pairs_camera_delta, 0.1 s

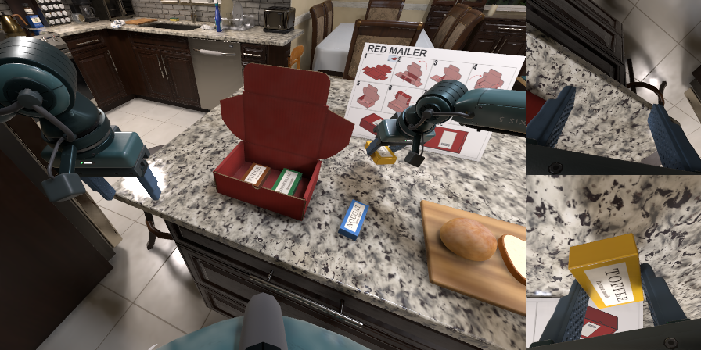R 321 -68 606, -2 31 95, -100 3 -3, 49. L -230 30 391, 0 61 79, -100 0 0, 71. Base. Head 0 42. Camera 1349, 0 -74 -67

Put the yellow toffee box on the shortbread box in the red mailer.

R: position x=-31 y=+26 z=-49 rotation rx=-0.5 ry=+3.7 rz=+3.3 grip=-10 | L: position x=+0 y=+0 z=+0 | base forward=+0 left=+0 turn_left=+0.0
